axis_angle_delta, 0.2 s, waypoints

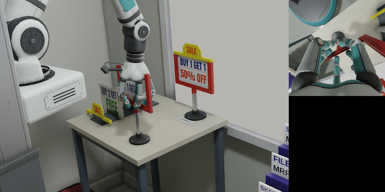R 447 -4 146, -10 9 -99, 98 -14 -11, 47, tips 0 -22 146, 22 -7 147, 21 30 146, -21 28 145, -22 -7 147. Base. Camera -573 -978 707, 69 63 -36, 64 -76 -9

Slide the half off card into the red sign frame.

position: 0.0 0.0 0.0; gripper: 6.5; thumb: 0.0 -1.1 0.0; index: 1.0 -0.4 0.0; middle: 0.5 0.7 0.1; ring: -0.5 0.7 0.1; little: -1.0 -0.3 0.0
base: 0.0 0.0 0.0
